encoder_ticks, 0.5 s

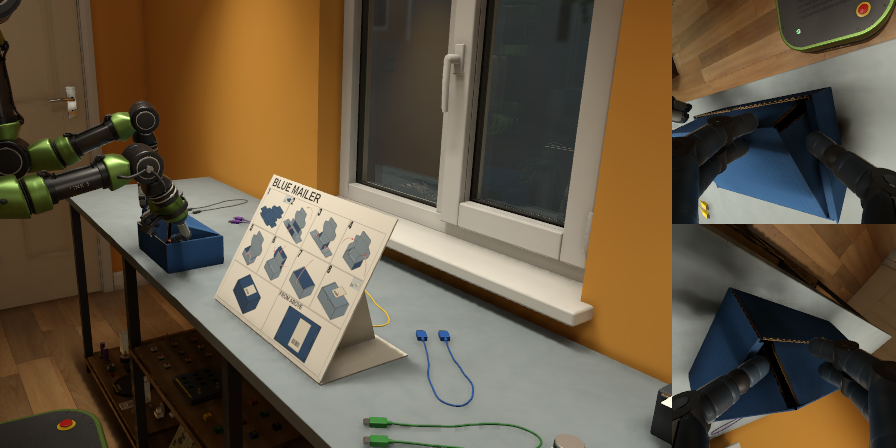R joints -5 -19 121 7 -71 -116, 404 -90 97, 9 68 -73, -69 57 45, 35, tips 0 -21 142, 12 28 145, -12 36 146. L joints -10 -3 117 -10 -112 -100, 406 110 121, -14 -49 -86, 24 83 -51, 42, tips 0 26 144, 12 -30 146, -12 -36 146. Torso joints 633. Base. Camera 75 -1503 533, 47 84 -28, 87 -48 2
1996,1831,3425,2124,1245,726,35,0,-21,142,12,28,145,-12,36,146,1935,2009,3375,1936,776,910,42,0,26,144,12,-30,146,-12,-36,146,633,0,0,2048

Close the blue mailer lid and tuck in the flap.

2007,1830,3421,2146,1253,698,64,0,-47,145,12,35,146,-12,36,146,1927,2010,3373,1920,777,910,49,0,34,145,12,-34,147,-12,-30,147,633,0,0,2048
